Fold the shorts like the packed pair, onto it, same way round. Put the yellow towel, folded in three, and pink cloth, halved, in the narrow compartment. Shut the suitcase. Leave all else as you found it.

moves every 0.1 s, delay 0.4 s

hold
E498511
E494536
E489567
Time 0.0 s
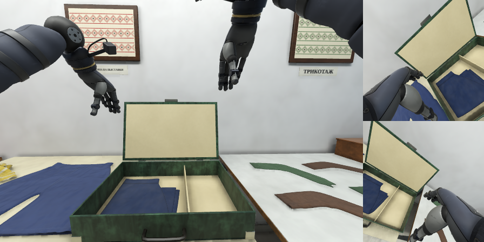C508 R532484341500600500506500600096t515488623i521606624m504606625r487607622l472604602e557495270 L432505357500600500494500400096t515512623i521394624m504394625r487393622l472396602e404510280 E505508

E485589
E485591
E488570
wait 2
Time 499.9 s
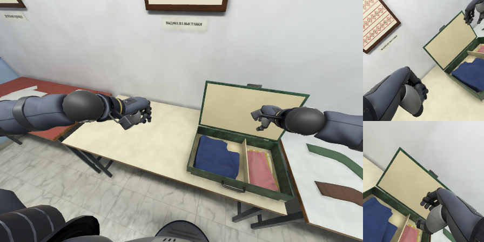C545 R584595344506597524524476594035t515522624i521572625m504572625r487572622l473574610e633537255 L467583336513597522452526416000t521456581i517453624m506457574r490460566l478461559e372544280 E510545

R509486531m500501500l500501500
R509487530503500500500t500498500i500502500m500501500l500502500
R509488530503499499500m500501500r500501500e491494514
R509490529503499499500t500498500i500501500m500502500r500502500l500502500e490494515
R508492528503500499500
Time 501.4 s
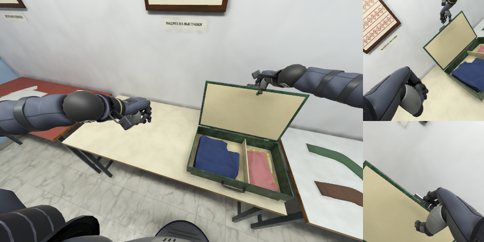C545 R598580393508593536521463590045t515517624i521576625m504577625r487578622l473579610e618533279 L467583336513597522452526416000t521456581i517453624m506457574r490460566l478461559e371544280 E510545

R507499521503501500500
R506500518502500499500
R504499514502500499500
R502499508
hold
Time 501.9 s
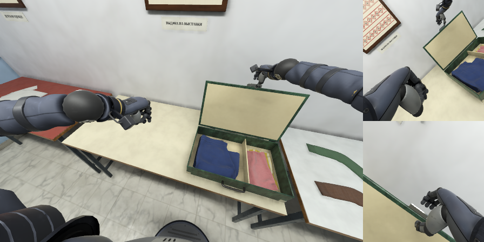C545 R602579408509592539521460589045t515517624i521576625m504577625r487578622l473579610e608535289 L467583336513597522452526416000t521456581i517453624m506457574r490460566l478461559e372544280 E510545

hold
hold
hold
R500504500t500501500i500499500m500499500r500499500l500499500
R500509500i499500500r500498500l500498500
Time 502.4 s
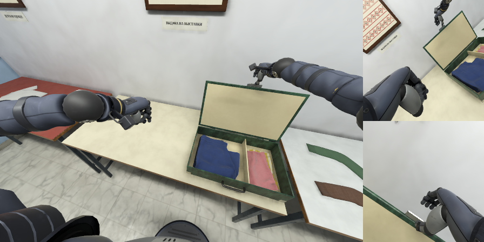C545 R604579415510591541521458588045t515517624i521576625m504577625r487578622l473579610e603539293 L467583336513597522452526416000t521456581i517453624m506457574r490460566l478461559e372544280 E510545

R500513500t501506500i500497500m500498500
R501513500t500503500m500497500r500497500
R501514500t500505500i500497500l500498500
R500514500t500501500m500497500r500497500
R499511500t500504500i500497500l500498500e498502503
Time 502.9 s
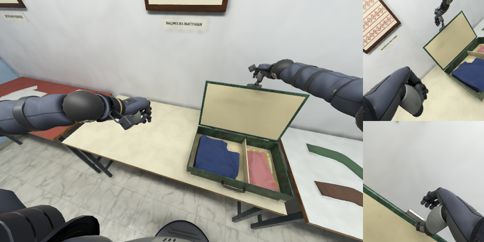C545 R604581415510591541521458588044t515518624i521576625m504576625r487577622l473579610e604540294 L467583336513597522452526416000t521456581i517453624m506457574r490460566l478461559e372544280 E510545

R500509500t500501500i500497500m500497500r500496500l500498500
R500507499t500503500i500498500m500499500l500496500
R500506499t500508498i500495499m500497499r500495500l500494500
R500504499t500501500i500499500m500498500
R500503498t500503500i500497500m500498500r500495500l500494500
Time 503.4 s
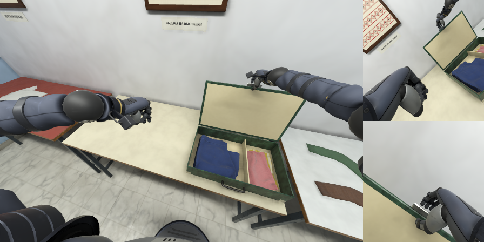C545 R604588415510591541521458588035t515523624i521572625m504572625r487573622l473576610e603543294 L467583336513597522452526416000t521456581i517453624m506457574r490460566l478461559e371544280 E510545

R500502498t500498501m500498500l500497500
R500501499t500502501i500496500m500495500l500497500
Rt500499500i499500500m500499500l500499500
R499500499t501508498i500496499m500498499
R499499497t501516496i500492498m500496499l500498499
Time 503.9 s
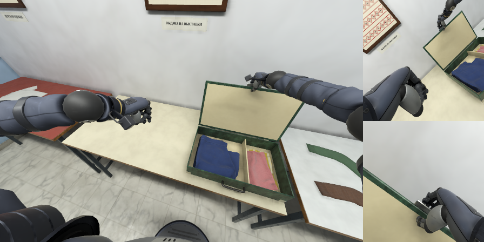C545 R604591414510591541521458588027t515527624i521568625m504569625r487567622l473569610e604544294 L467583336513597522452526416000t521456581i517453624m506457574r490460566l478461559e372544280 E510545

R499498494t501519494i500490497m500495498
R497498490501500500500t501513496i500493498m500496499r500497500
R497498488t501509498r500495500
R496497486501500500500t501506498i500495499
R495497484502500500500t500505499
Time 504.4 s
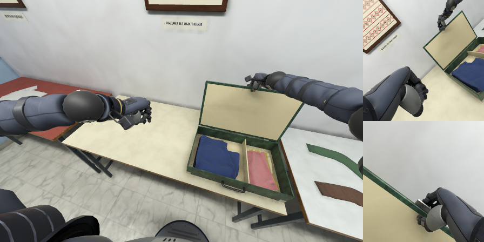C545 R604592414510591541521458588014t516534623i521562624m504565624r487564622l473567609e604544293 L467583336513597522452526416000t521456581i517453624m506457574r490460566l478461559e372544280 E510545

R495498482502500499500t500502500i500497500m500499501r500498499l500500501
R494499481t500501500i500498500m500500501e514496485
R494500479501500500500t500499500i500499500m500501501e514498486
R494500478502500500500m500500501r500499500l500499500e515500484
R494501478502500500500t500498500r501500500e514500484
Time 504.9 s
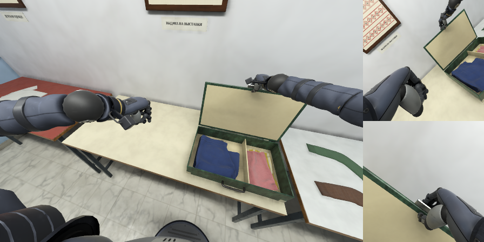C545 R602590407510590543521456587009t516537622i521561624m504562624r487561622l473566609e611542288 L467583336513597522452526416000t521456581i517453624m506457574r490460566l478461559e372544280 E510545

R494501478502500499500t500498501
R494502478502500499500t499498501i500500501r500499500l500499499
R493502477502500500500t499497501i500502501m500502500r500504500l500501500
R493503477l500501500
R493503479501500500500t500496501i500503500m500502500r500504500
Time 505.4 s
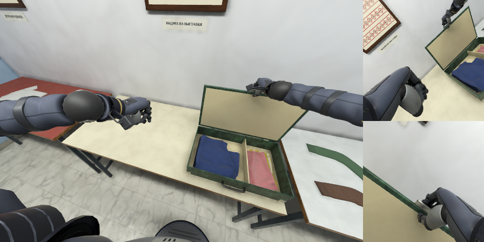C545 R599590396511588546520452586011t516536623i521561625m504562625r487560622l473566610e619541280 L467583336513597522452526416000t521456581i517453624m506457574r490460566l478461559e372544280 E510545

R494504481502500499500
R495504482t500498500e507502489
R496504485501500500500e506500490 L500500500
R496503489
R497502493
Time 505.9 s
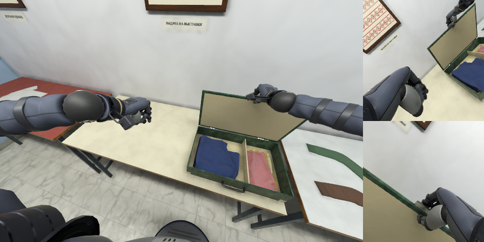C545 R595591383512586549520449584017t515532624i521563626m504563625r488564622l473566609e626544271 L467583336513597522452526416000t521456581i517453624m506457574r490460566l478461559e372544280 E510545

Rt500501500
hold
hold
hold
R499502495501500500500t500502500
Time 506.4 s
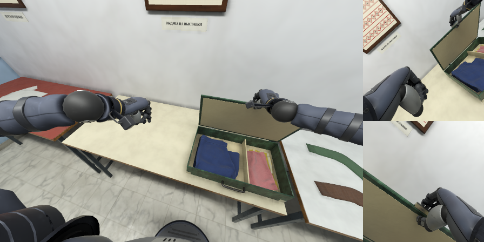C545 R593593376512585551520447583020t515529624i521564625m504564625r488564622l473566609e628545267 L467583336513597522452526416000t521456581i517453624m506457574r490460566l478461559e372544280 E510545

R497504488
R496505484502500499500t500501500
R495505484
R495506483501500500500
R495507483502500500500
R494508482e504503492
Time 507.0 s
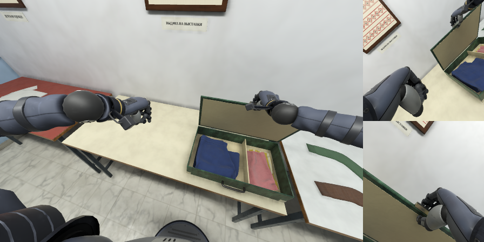C545 R592594374512585552520447582019t515530625i521564625m504564625r488564622l473566609e629546266 L467583336513597522452526416000t521456581i517453624m506457574r490460566l478461559e372544280 E510545

R494509481501500500500
R494509480502500499500
R494511480502500499500
R494511480502500500500t501501499
R494512480502500500500
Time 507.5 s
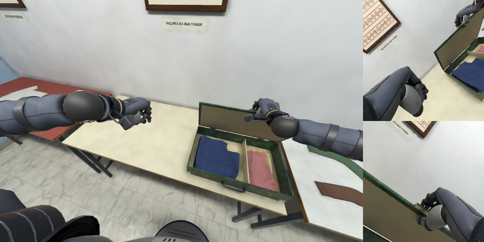C545 R590597364513583555519444580019t515530625i521564625m504564625r488564622l473566609e632549261 L467583336513597522452526416000t521456581i517453624m506457574r490460566l478461559e372545280 E510545

R494513479502500499500
R494514479502500499500
R494515480502500500500e501507496
R494517480502500500500t500503500e500507498
R494517480502500499500
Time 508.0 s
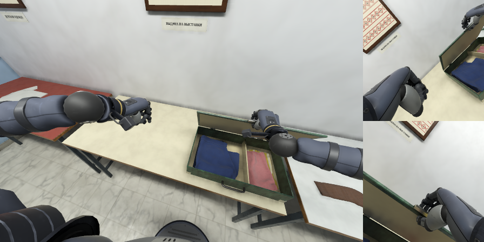C545 R586603353514580558519440578020t515529624i521564625m504564625r488564622l473566609e634554256 L467583336513597522452526416000t521456581i517453624m506457574r490460566l478461559e372545280 E510545

R494518480502500499500
R494519481502499499500t499503499
R494520482502499500500
R495520482502500500500
R495521483502500499500e497511504
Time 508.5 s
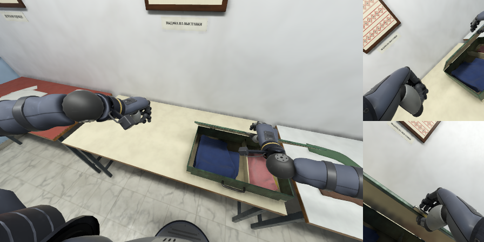C545 R583611342515578561518437575020t516529625i521564625m504564625r488564622l473566609e635558254 L467582336513597522452526416000t521456581i517453624m506457574r490460566l478461559e372544280 E510545

R495522484502500499500
R495522485503500499500
R495522485t500503500
R496522486502500500500e496520497
R496522487502500500500
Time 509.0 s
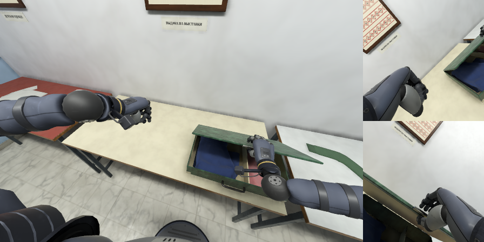C545 R580622332515575565517434573019t515530624i521564625m504564625r488564622l473566609e634565253 L467582336513597522452526416000t521456581i517453624m506457574r490460566l478461559e372544280 E510545

R496522488502500499500
R497522489502500499500
R497522490502500500500
R497522491502500500500
R497521491502500499500e493519497
